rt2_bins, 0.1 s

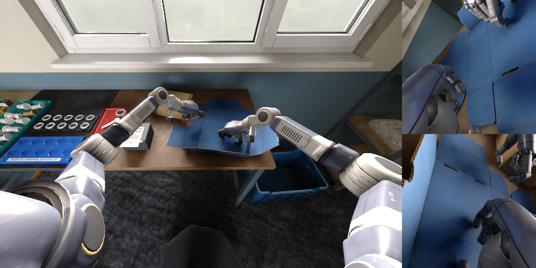R 555 -49 2, 0 1 -100, 32 95 1, 34, tips 15 12 109, 15 79 110, 6 44 74, -10 40 67, -21 39 60. L 647 145 28, 25 -9 -96, -32 93 -18, 34, tips 15 -13 110, 15 -80 110, 6 -44 74, -10 -40 66, -21 -39 60. Base. Head 10 50. Camera 104 13 574, 63 11 -77, 17 -99 0

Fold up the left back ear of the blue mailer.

0 128 128 128 128 128 128 164 128 128 128 128 129 128 128 128 128 128 128 128 128 128 128 128 127 122 128 128 128 165 128 128 128 128 128 128 128 128 128 128 128 128 128 128 128 128 128 128 128 128
